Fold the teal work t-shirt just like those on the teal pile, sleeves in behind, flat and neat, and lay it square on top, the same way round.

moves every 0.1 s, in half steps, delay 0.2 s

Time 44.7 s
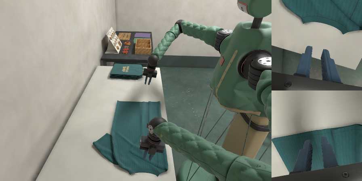C532 R521690580483599501598517495019e601593676 L513689396483599501598517495019e599598302

L504496500500500500500
R506496501
hold
hold
hold
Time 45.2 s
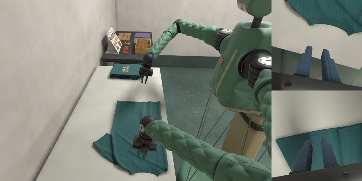C532 R516689581486599501599514495019e598592674 L507688396486599501599514495019e595598304

R500502500 L500500502
L500500500
R502500500
hold
hold
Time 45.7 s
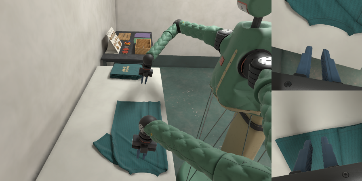C532 R516689581486599501599514495019e597592674 L507689396486599501599514495019e594598304

hold
R480498496500500498531 L478498522500500500531
R459500492 L452500544500500498500
R443504489500500496500 L434504556500500496500
R441506488 L430506560500500496500
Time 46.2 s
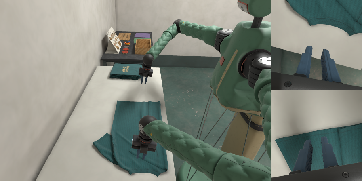C532 R515689581487599501599513495021e596592674 L506689397486599501599514495024e592599305

R443508487500500496500e441502468 L432508562498500496500
R445510485498500496500e439504464 L432508562498500496500
R443512485498500496500e435506460 L428510562
R443516485500500496500 L426514561500500498500
R441520484500500496500 L424522561500500496500
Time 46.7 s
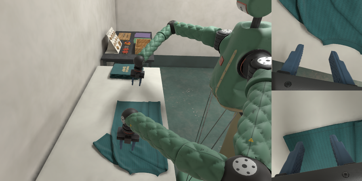C532 R498692578491600501599509495050e583593667 L487692413491600500599509495050e570603318

R441522484500500496500 L422524561500500496500
R443526485500500496500 L424526559500500496500
R445528485 L424526557500500496500e421524589
R449528485500500498500 L425528555500500496500e425522591
R451530485500500498500 L427530553
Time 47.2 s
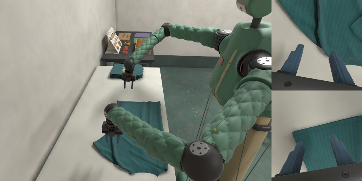C532 R484698574495600501600505495050e569596657 L468697428494600500600506495050e550610336

R455538486500500498500e449526449 L431538550500500498500
R457544486498500498500e447530445 L433544546
R461546486500500498500 L438548540498500500500
R465548489500500498500 L442548537498500500500
R469548489 L447548533500500498500
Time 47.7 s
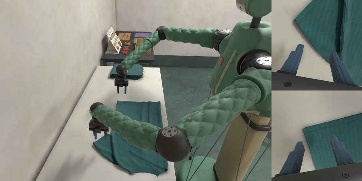C532 R469709570498600500600502495050e557601647 L446708444499600501600501495050e534616357

R475540490500500500500 L457544526
R487524493 L476524516
hold
L502496496
hold
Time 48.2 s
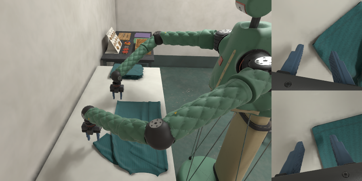C532 R461721568500600500600500495050e551608639 L433720452501600500600499495050e527623374

hold
hold
hold
R502496498 L502496498
hold
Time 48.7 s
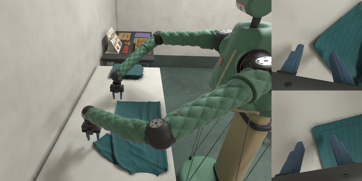C532 R461721568500600500600500495050e551608639 L433720452500600500600500495050e527624375

hold
hold
R502496498
R502502498 L502504498
R504512498 L504516498
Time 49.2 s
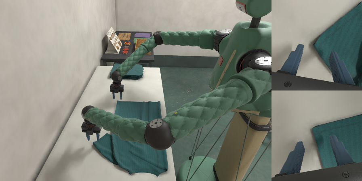C532 R461721568500600500600500495050e551608639 L433720452500600500600500495050e527623374

R506524499 L506526501
R508530499e486524477 L506532501e493522531
R508530499e486522477 L506532501
R506524499 L506528499
R506520499 L506522499
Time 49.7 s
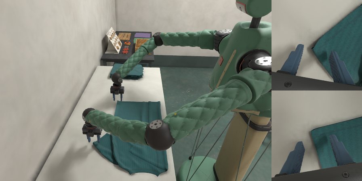C532 R462726568500600500600500495050e551610638 L434725452500600500600500495050e527626376

R504514498 L504514498
R502508500 L504508500
R502502500
hold
hold
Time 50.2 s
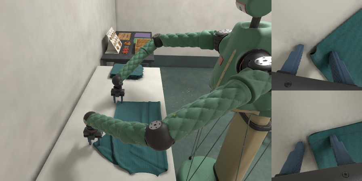C532 R462731568500600500600500495050e550613636 L435731452500600500600500495050e527628377

R502502500500500500497 L502500498500500500497
hold
hold
R502502500500500500497
L502500500500500500497
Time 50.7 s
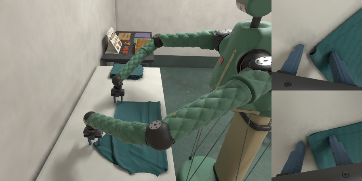C532 R462731568500600500600500495047e550613636 L435731452500600500600500495050e527629378

R502502498500500502497
L502500498500500502497
R504502500500500502497
L502500498500500500497
R502502500502500500497
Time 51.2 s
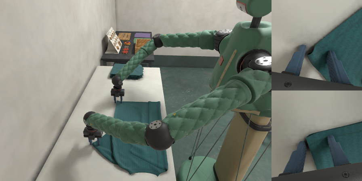C532 R462731568501600500600499495041e550613636 L435731452500600500600500495041e527629378

L502500498500500500497
R502502498500500502497
L502500498500500502497
R502502500500500502497
L502500500500500500497
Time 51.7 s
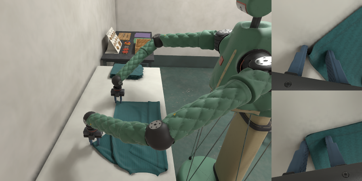C532 R462731568501600500600499495033e550613636 L435731452501600500600499495036e527629378

R502502500500500500497
L502500498500500502497
R502502498500500502497
L504500498500500500497
R502502500500500502497
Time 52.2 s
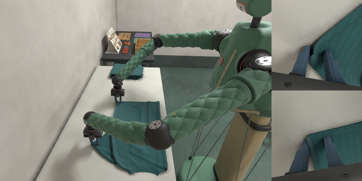C532 R462731568501600500600499495028e550613636 L435731452500600500600500495027e527629378

L502500500500500500497
R502502500500502500497
L502500498502500502497
R502502498502500502497
L502500498500500500497
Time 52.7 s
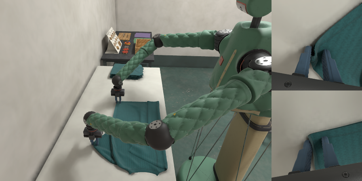C532 R462731568500600500600499495021e550613636 L435731452500600500600500495022e527629378

R502502498500500500497
L502500500500500500497
R504502500500500500497
L502500498500500500497
R502502500500500502497
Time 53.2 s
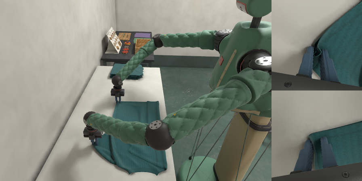C532 R462731568501600500600499495017e550613636 L435731452500600500600500495014e527629378

L502500498500500502497
R504502500500500500497
L504500498500500500497
R502502498500500500497
hold
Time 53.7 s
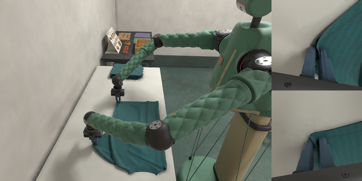C532 R462731568500600500600500495012e550613636 L435731452500600500600500495007e527629378

R502502500500500502497
hold
L502500498500500500507
R504502500
hold
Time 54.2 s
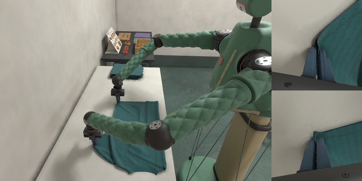C532 R462731568500600500600500495003e550613636 L435731452500600500600500495005e527629378

R506502499
R508502499
hold
R506502501
R508502501
hold
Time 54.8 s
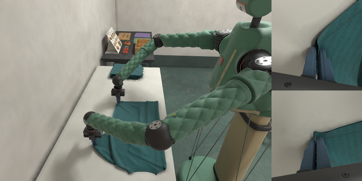C532 R463731568500600500600500495003e551613637 L435731452500600500600500495005e527629378

R508502499
hold
R508502499
hold
R508502499
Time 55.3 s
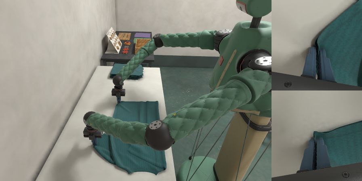C532 R464731568500600500600500495003e551613637 L435731452500600500600500495005e527629378

R508502499
R508502499
R508502499
R508502499
R508502499
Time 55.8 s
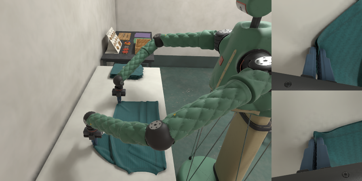C532 R465731568500600500600500495003e552613638 L435731452500600500600500495005e527629378

R508502499
hold
R506502499
R508502499
hold
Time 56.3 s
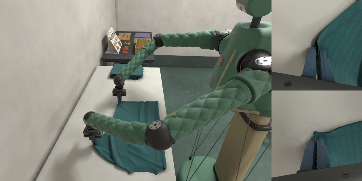C532 R465731568500600500600500495003e552613638 L435731452500600500600500495005e527629378

hold
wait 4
R502492500500500498497 L498478498500498500492
R498484502e485498485 L492454499
R496478502 L490436499
R498474500 L496434498e489474507
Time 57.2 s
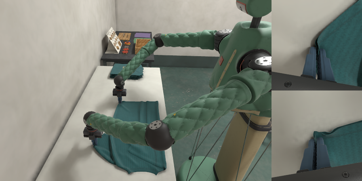C532 R466730568500600500600500496003e552613639 L434730452500600500600500495004e527628377

R502472498 L502430496
R502472498 L506430497
R504472498 L513428495
R508472499 L520430496
R512474499 L531432495e501472484
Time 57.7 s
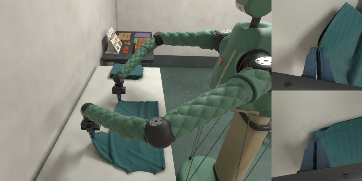C532 R465725568500600500600500496003e552609640 L433713452500600500600500496004e527620373

R514476497 L543436496
R516476498 L553440495
R520476498 L557442495
R522478498 L563448494500500500500
R524480498502500502500 L569452494500500502500
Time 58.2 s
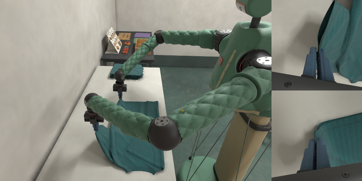C532 R468719568500600500600500495003e554606643 L442696451500600500600500495004e530611363

R526482496501500508500 L573458495501500508500e519484466
R528484499501500514500 L575462495501500512500e526482458
R528486499500500516500e515494515 L581470496501500514500
R528488497500500516500 L581476498500500516500
R528492499500500516500 L581486496500500516500
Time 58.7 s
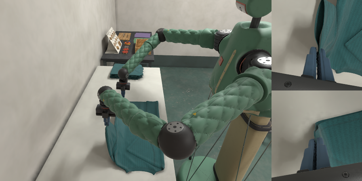C532 R474714568495600501600505495003e559604648 L460684450494600500600506495004e538605349

R530496499500500518500 L583496496502500516500
R530496499500500518500 L583504496502500516500
R530496497500500518500 L583508496500500516500e529510473
R530498499500500518500 L583516498500500516500e526512476
R530502499500500518500 L579522497500500518500
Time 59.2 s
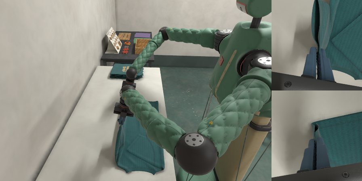C532 R481713567479598501598521495003e566603654 L481682449479598501598521496004e548605336

R528504499500500516500 L573530497500500518500
R526506498500500516500 L571536497500500516500
R524508498502500516500 L565540496500500516500
R524512498502500516500 L561542496500500516500
R522512500500500516500 L557544497500500516500
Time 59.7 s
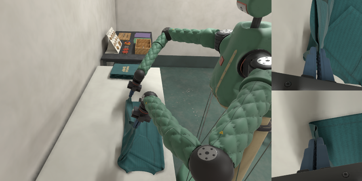C532 R488714567464593501593536495003e573606659 L501689448464593502593536496004e557610329

R520512500500500516500e508518501 L553548497500500516500e514534497
R518512500500500516500 L546550498500500516500
R516514498500500516500 L544552498501500514500
R514516499501500514500 L538552498501500514500
R512514499501500514500 L532554497501500514500
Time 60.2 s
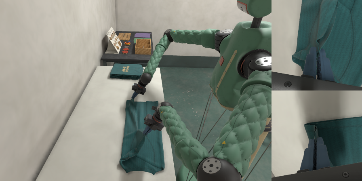C532 R494717567451587503587549496003e578610661 L515701447450587502587550496004e563619327

R510516499501500514500 L526556498501500514500
R508514499501500514500 L522554498501500514500
R508514499501500514500 L518552498501500514500e507536511
R506512499501500512500 L514546499501500512500e503530512
R504508500499500508500 L510530501
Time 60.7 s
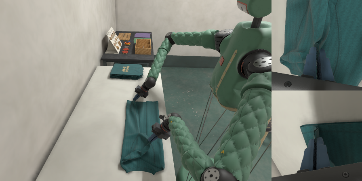C532 R496722566440580503580560496003e581617662 L523716447440580503580560496004e568631327

hold
hold
R502496498 L502496498500500502500
hold
hold
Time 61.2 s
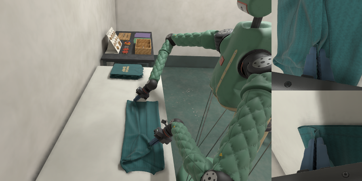C532 R497724567436577503576564496003e583620662 L525723447436577503577564497004e569635328

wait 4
R504496498
hold
hold
hold
R496488500501500494500 L486470501499500494500
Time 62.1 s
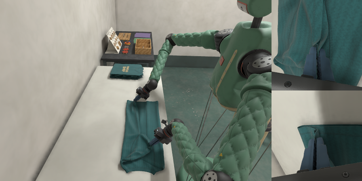C532 R497724566436577503576564496003e583620662 L525723447436576503576564497004e569636328

R490478501501500486500 L470442501499500486500
R484472500500500482500 L460424500500500482500
R484476500500500482500 L456426500500500482500e468440501
R482476500500500480500e465466485 L448424501500500480500
R482478500500500478500 L442428503500500478500
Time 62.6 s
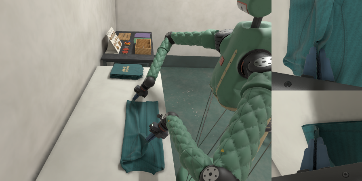C532 R494720567444583503582557496003e581616662 L518712447443582503582557496004e566629327

R480480500498500478500 L436436502498500478500
R478484500498500476500 L428442501498500478500
R476484502498500476500 L421450503498500476500
R476486500500500476500 L421462503500500476500
R476488500500500476500 L421472503500500476500
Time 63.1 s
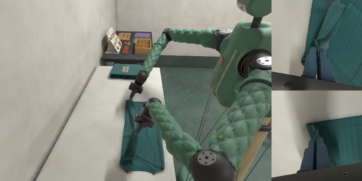C532 R489716567459591502591541496003e574607659 L502696448459591502591541496004e558614329

R476492500500500478500 L425482503500500478500e452478542
R476494500498500478500e459490468 L428490501498500480500e452484546
R478496500498500480500 L434494502498500482500
R480496502500500484500 L442500503500500484500
R484498500501500486500 L452504501499500486500
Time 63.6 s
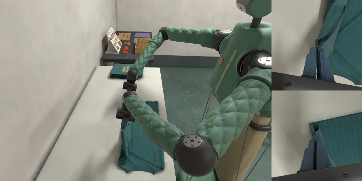C532 R481715567482598501598518495003e565603654 L479690449482598501598518495004e547607338

R490498499501500490500 L468506501
R494498499 L482506500500500496500
L496504500500500500500
R504498500500500504500 L506500499500500504500
R510498499499500508500 L524498498501500508500
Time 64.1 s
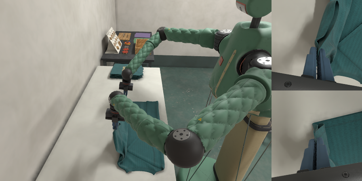C532 R477715567491600501599509495003e561602649 L469692450491600501599509495004e541608345

R516498500501500510500 L542498498501500510500
R520496498501500514500 L557498497501500514500
R524498498500500518500 L565502496500500518500e525508474
R528500499502500522500 L571508497500500520500e527508472
R528502497502500524500 L575514495500500522500e529516475
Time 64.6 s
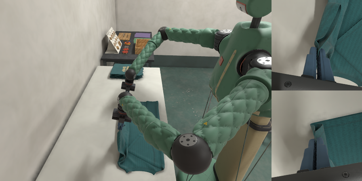C532 R480715567482598501598518496003e564602652 L478692449481598501598519495004e545608340

R528504499500500524500 L575522495502500522500e530524477
R528508499500500522500 L575530497502500522500
R526510498502500524500 L573538497502500524500
R524512498502500524500 L567542496500500524500
R522512498500500524500e514528503 L558546497500500522500
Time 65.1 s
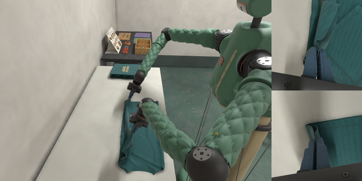C532 R488717567461592502592539496003e571606658 L498698448461592502592539496004e555612332

R520512498500500522500 L550548499502500522500
R518514500502500520500 L542550498502500522500
R518518500502500518500 L538552498500500520500e516544503
R514514497500500518500 L530550499500500518500e509540507
R512512499500500516500 L524546498501500514500
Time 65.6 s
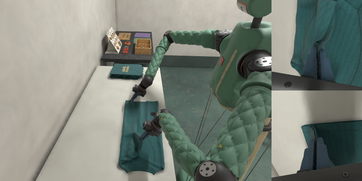C532 R493721567444583503583556496003e578612661 L511712447443582503582557496004e563625328

R512512499501500512500 L520544498501500512500
R508508499499500510500 L514534499501500510500
L508520499
R504500500
hold
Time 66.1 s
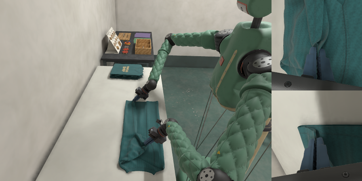C532 R495724566435576503576565496003e581619661 L516722447435576503576565496004e566634330

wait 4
L502496500
hold
hold
hold
R502502498502500504500 L510504497500500504500
R504508498501500508500 L516510496499500508500
L515508495
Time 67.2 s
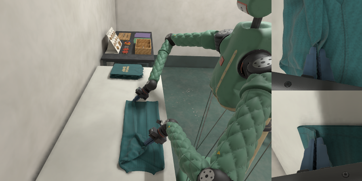C532 R495725566435576503576565496003e582619662 L516723447435576503575566496004e567635330

hold
hold
hold
R502498500500500500516 L502498500500500500514
hold
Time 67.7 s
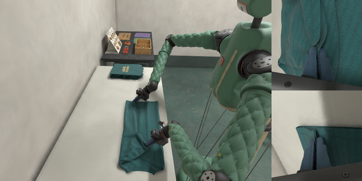C532 R496726566432573503573568497003e582621661 L519725447432573503573568496004e568637329

hold
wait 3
L500498498
R504496498 L504498498
R522496498 L524496496
R544498498 L551496493e513502493
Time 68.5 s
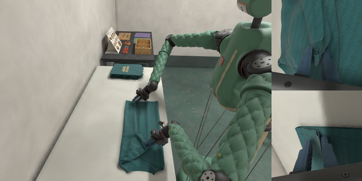C532 R496726566432573503573568497019e582621661 L518725447432573503573568496018e568637329

R554498499 L561496492e515504491
R554496501 L559496490e517504490
R548484504501500494500 L551486487501500494500e518492484
R539466510499500488500 L542470480501500488500e516472477
R531448513500500482500 L531454473500500482500
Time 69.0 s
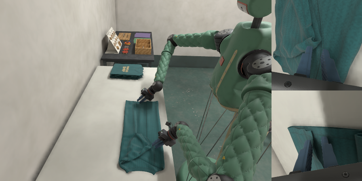C532 R507726567432574503574568497019e587622664 L531724445432574503574568496018e572638327

R525438514500500478500e508448517 L519444468498500480500
R515434515498500478500e505442515 L507438465498500478500
R510444517498500478500 L502444462500500480500
R508446517500500476500 L496446457500500480500
R508448517500500476500 L494448455500500480500
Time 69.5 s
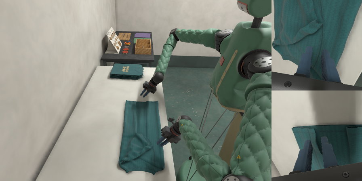C532 R513712570446584503584554496019e592610670 L536711437446584503584554496018e577626318

R506452517500500478500 L492448453500500480500
R506454519498500478500 L491448449500500480500
R504456518498500478500 L487450445498500480500
R500458516500500480500 L483454444498500482500
R497462514500500480500e486472495 L479458444500500482500e528456483
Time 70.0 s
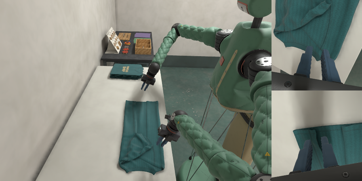C532 R515700575465594502594535496019e595599673 L534698424462593502592538496018e587610309

R495468516500500480500e484476495 L477460444500500482500
R493472515500500482500e484480495 L473462441500500484500
R493476515500500482500 L473464441500500484500
R491478513500500482500 L473468443498500484500
R489482513500502484500 L475472449497500486500
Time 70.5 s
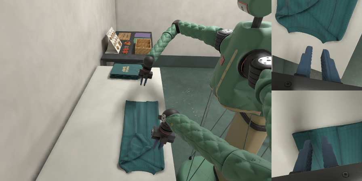C532 R514692579482598501598518496019e595593673 L527688409478597502597522495018e597598303

R493490507 L483482468
hold
L502498500500500500500
hold
hold
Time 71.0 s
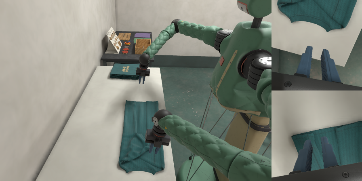C532 R511689581491600501599509495019e593591672 L522683400486599501599514495018e602595301

hold
hold
R502500502
L504498502
R502498502
hold
